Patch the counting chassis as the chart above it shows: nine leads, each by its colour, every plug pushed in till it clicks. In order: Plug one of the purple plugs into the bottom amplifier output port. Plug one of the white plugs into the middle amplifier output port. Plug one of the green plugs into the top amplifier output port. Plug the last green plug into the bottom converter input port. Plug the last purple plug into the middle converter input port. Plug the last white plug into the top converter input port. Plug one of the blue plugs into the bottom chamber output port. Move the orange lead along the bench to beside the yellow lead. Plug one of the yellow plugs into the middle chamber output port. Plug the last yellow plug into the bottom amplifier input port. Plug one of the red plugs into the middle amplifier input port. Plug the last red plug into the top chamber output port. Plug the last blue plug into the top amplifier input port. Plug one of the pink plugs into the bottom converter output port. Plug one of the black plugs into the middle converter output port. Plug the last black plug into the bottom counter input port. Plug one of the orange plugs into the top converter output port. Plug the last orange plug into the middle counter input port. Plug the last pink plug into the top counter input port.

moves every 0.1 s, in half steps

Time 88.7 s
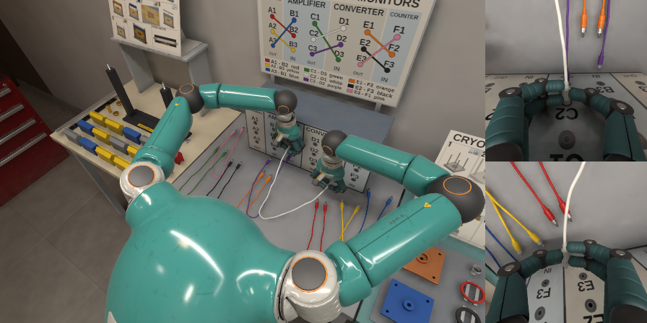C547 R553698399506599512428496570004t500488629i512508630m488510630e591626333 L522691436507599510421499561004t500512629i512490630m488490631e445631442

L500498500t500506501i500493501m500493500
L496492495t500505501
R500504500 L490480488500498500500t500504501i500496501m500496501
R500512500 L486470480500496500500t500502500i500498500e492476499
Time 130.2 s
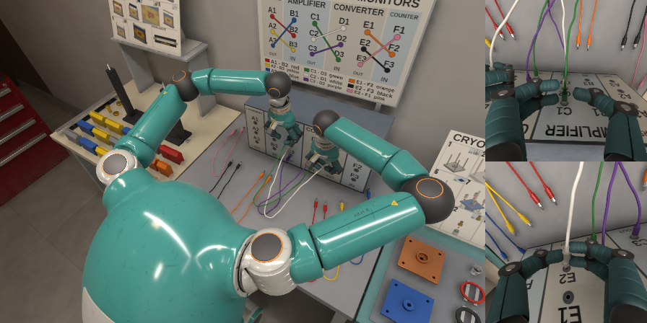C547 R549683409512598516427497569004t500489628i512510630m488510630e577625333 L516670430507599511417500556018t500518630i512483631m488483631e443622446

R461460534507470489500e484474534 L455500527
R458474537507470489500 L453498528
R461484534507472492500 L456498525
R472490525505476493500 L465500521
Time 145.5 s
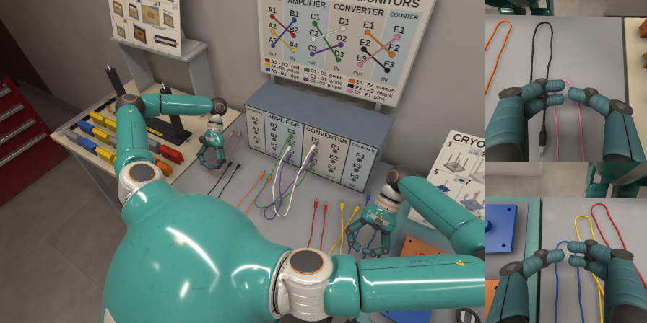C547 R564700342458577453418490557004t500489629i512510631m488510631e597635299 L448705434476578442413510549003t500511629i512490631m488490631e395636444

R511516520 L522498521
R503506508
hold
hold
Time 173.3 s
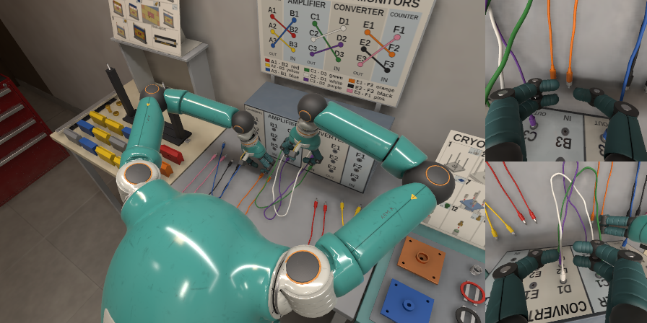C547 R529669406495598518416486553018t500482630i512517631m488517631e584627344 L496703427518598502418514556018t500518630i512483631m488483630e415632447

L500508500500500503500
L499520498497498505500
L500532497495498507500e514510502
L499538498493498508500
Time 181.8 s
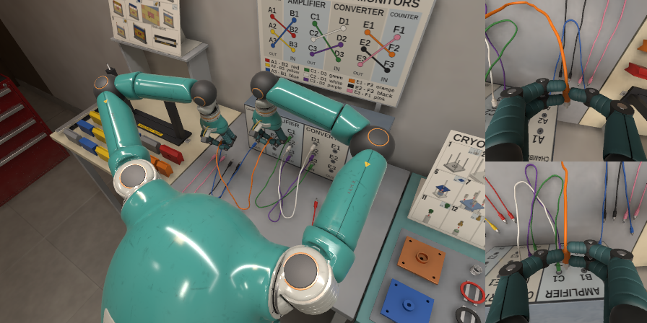C547 R507660419505599512417497555004t500489629i512509630m488510630e561619366 L465668427504599511407500536004t500512629i512492630m488491630e390613437

R541472465 L544434472500504500500e556466506
R555484456 L560458463500506500500
R569492445499500498500 L575478456498506501500
R575498437 L584492451500504500500
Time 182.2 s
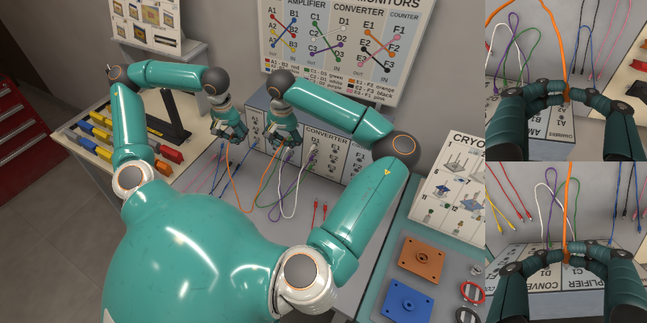C547 R518656409505599513416497555004t500489629i512509630m488510630e571617356 L477657419504599511408499539004t500512629i512492630m488491630e406607439

R579500435 L587498446500506500500
R579500435 L587500446500506500500e607484494
R579500435497502500500 L589502447499506498500e603484485
R579500435 L589500447500506497500
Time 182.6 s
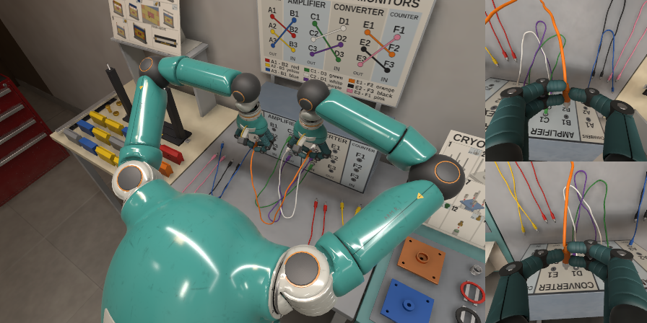C547 R535656395505599512417498555004t500489629i512509630m488510630e585619339 L496657408504599511410499543004t500512629i512492630m488491630e429603438

R580500434e542500402 L587500446500508497500
R580500434 L587500446500508500500
R579500435 L589500447500506500500
R579500435 L589500447500506497500e588496453
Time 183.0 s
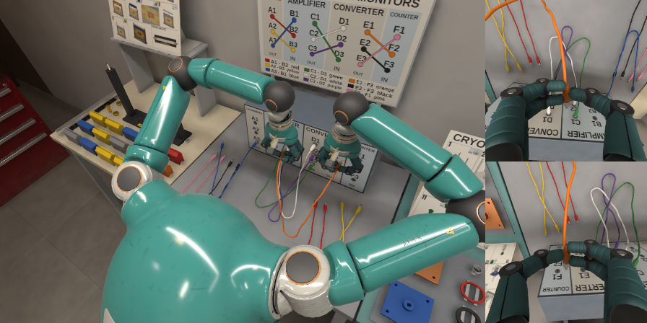C547 R553656380505599512417498556004t500489629i512509630m488510630e593620317 L516657396505599511412499548004t500512629i512492630m488491630e451603431

R579500435499500498500 L589500447500506497500e581496448
R579500435 L587500446499506498500e579502445
R580500434499502498500 L587500446499508498500e578504438
R579500435 L586500447502508499500
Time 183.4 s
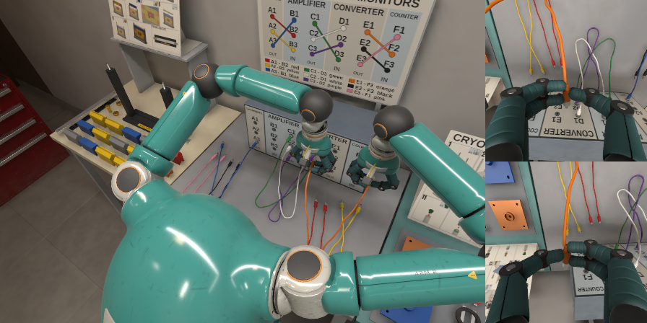C547 R570656365506599511417499556004t500489629i512509630m488510630e594620293 L535657385506599510414500552004t500512629i512492630m488491630e469603418

R574500439 L583500450502506499500
R567500446499500498500 L575500456500504497500
R552500459 L556500468500504497500
R533500474 L537500479
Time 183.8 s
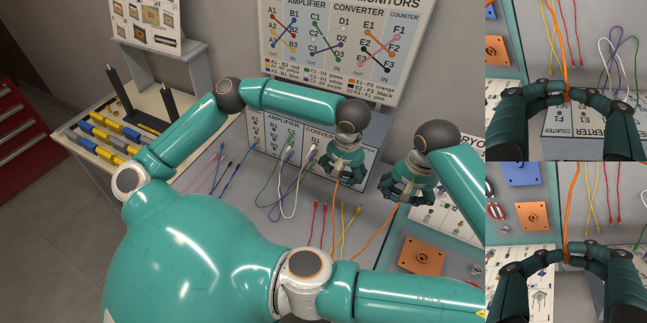C547 R585656353506599510417499556004t500489629i512509630m488510630e590618276 L551657375506599510416500555004t500512629i512492630m488491630e482605404

R516500488 L517500489499502498500
hold
hold
hold
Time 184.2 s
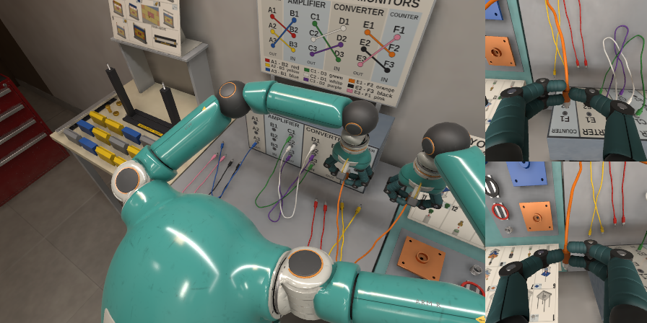C547 R586656352507599510417500556004t500489629i512509630m488510630e589618274 L554657374507599510417500556004t500512629i512492630m488491630e484606402

hold
B500499500
B500494500
B499487499
B498482499
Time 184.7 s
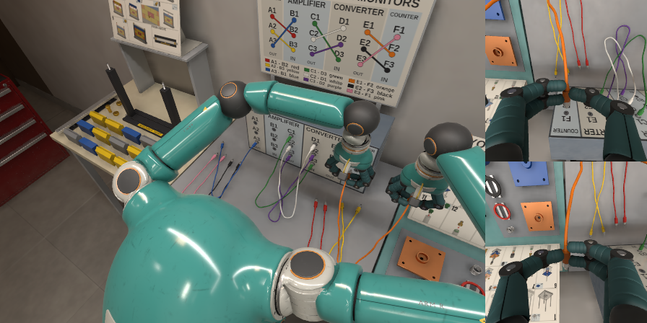C547 R588656351507599510417500556004t500489629i512509630m488510630e591618273 L555657373507599510417501556004t500512629i512492630m488491630e486606401

B498482499
B499488500
hold
hold
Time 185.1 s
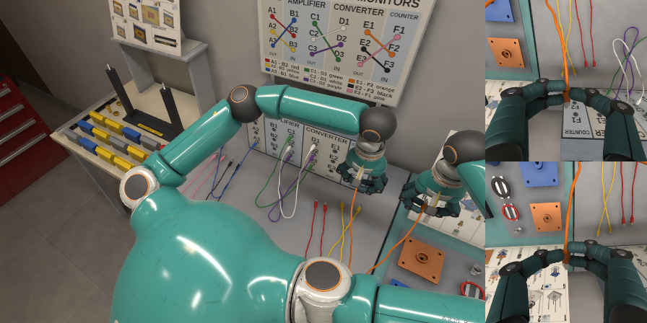C547 R593657346507599510417499556004t500489629i512509630m488510630e595618269 L560657368507599510417500556004t500512629i512492630m488491630e490606397

hold
hold
hold
hold
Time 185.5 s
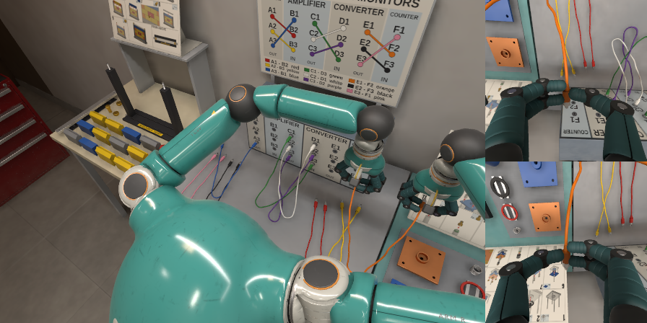C547 R593656347507599510417500556004t500489629i512509630m488510630e595618269 L560657369507599510417500556004t500512629i512492630m488491630e490606397

hold
hold
hold
R500508500 L500512500
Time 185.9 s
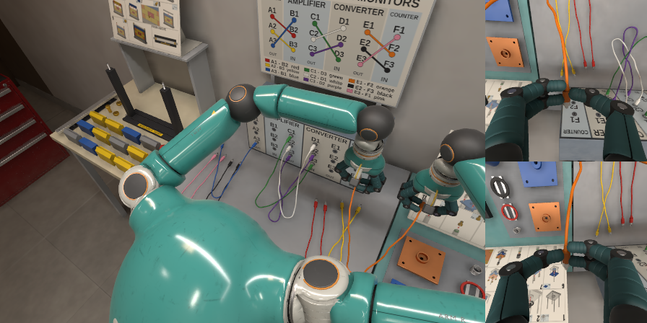C547 R593657347507599510417500556004t500489629i512509630m488510630e595618269 L560657369507599510417500556004t500512629i512492630m488491630e490606397

R500520500 L500528500
R500536500 L501548502
R500548500 L501566502
R498558501 L501580502
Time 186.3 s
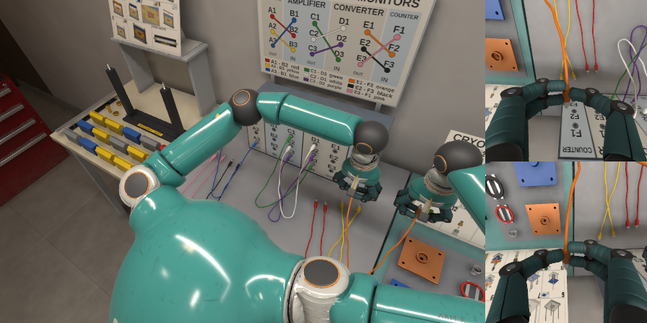C547 R593665347507599510417500556004t500489629i512509630m488510630e594618268 L560669369507599510417500556004t500512629i512492630m488491630e491611400

R500562503 L501588502e509538511
R500564503 L501592502
R500566500 L501592502
R500560500 L501584502
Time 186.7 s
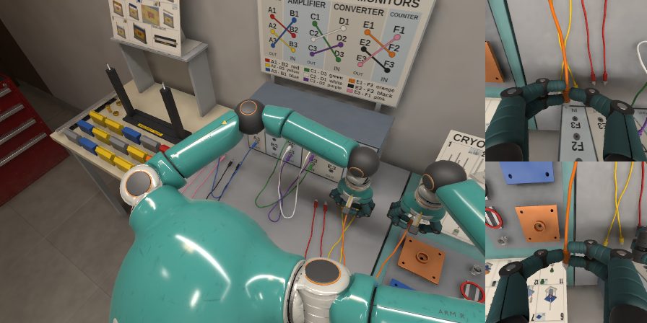C547 R593680347507599510417500556004t500489629i512509630m488510630e595620267 L560689370507599510417500556004t500512629i512492630m488491630e493621402

R498552501 L501572502
R498538501 L501552502
R500524500 L502534499e506512495
R500512500 L500516500
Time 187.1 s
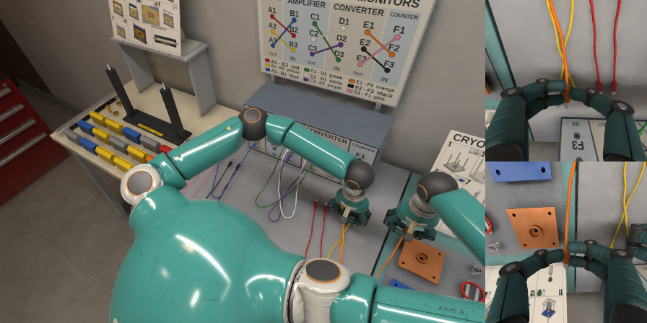C547 R593687348507599510417500556004t500489629i512509630m488510630e595621268 L560700369507599510417500556004t500512629i512492630m488491630e494627402

L500504500
hold
hold
R509498493 L511506494
R523496484 L524516488499500498500
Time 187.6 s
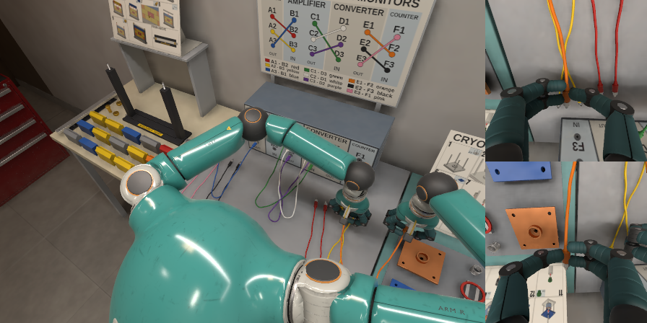C547 R593687347507599510417500556004t500489629i512509630m488510630e595621267 L561700369507599510417500556004t500512629i512492630m488491630e495628401

R536496474500502500500 L539528482
R545496469 L549536481498500497500
R540496473 L550542488
R529496482 L542542502499500496500
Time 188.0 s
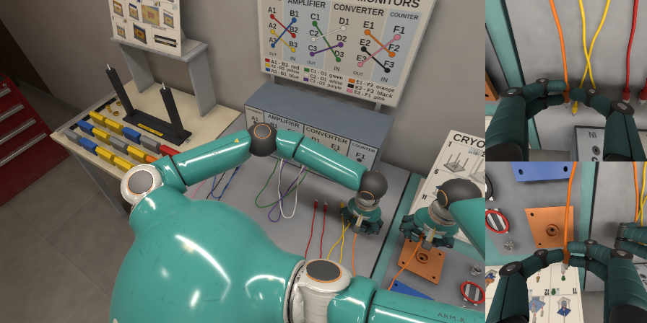C547 R602686341507599510418500557004t500489629i512509630m488510630e592618262 L571708366508599508417502556003t500512629i512492630m488491630e500636392

R515498490 L529538510
L516530513
L506520508t500491494i500506496m500508495
L502512503t500499498i500498499m500499498
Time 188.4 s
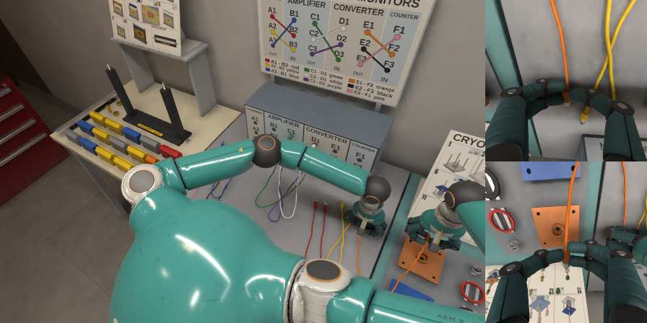C547 R604686340507599510418500557004t500489629i512509630m488510630e591617261 L575714368509599508417503556004t500512629i512492630m488491630e501641389

Lt500506501i500492500m500493500
Lt500507501i500491500m500492500
Lt500507502i500492501m500492501
Lt500503500i500496500m500497500
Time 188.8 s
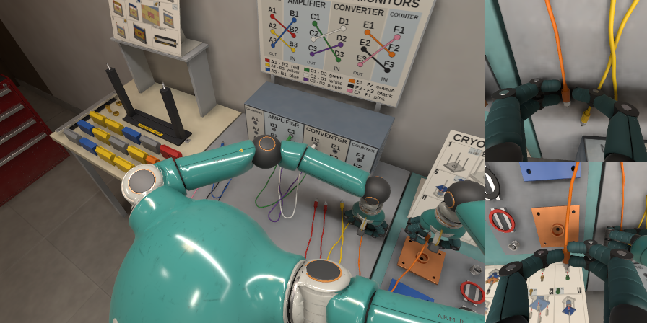C547 R603686340507599510418500557004t500489629i512509630m488510630e591617261 L575715368510599508417503556017t500518630i512484630m488483630e501642389

L500492500i500499500
L500484500m500501500
L500474500t500499500
L500466500
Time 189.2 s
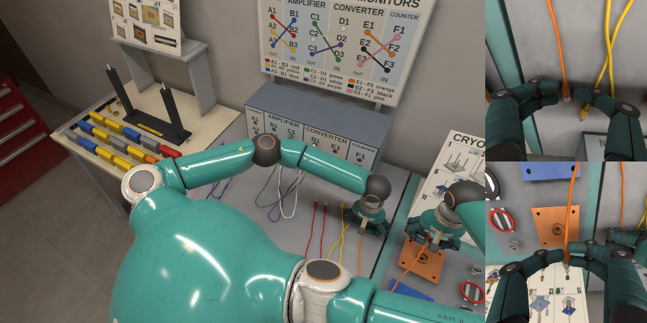C547 R603686340507599510418500557004t500489629i512509630m488510630e591617261 L575713368510599508417503556019t500519629i512482630m488483630e501640390

L500468500
L498478501e500478500
L500488500e502488499
Le502498499
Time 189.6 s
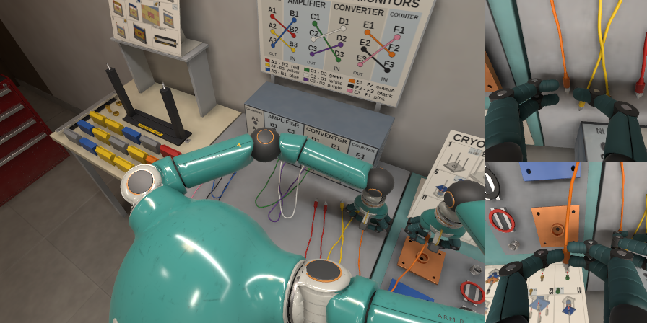C547 R603686340507599510418500557004t500489629i512509630m488510630e591617261 L575707368510599508417504556018t500518629i512483630m488483630e501636390

hold
hold
hold
R489502509 L486498508
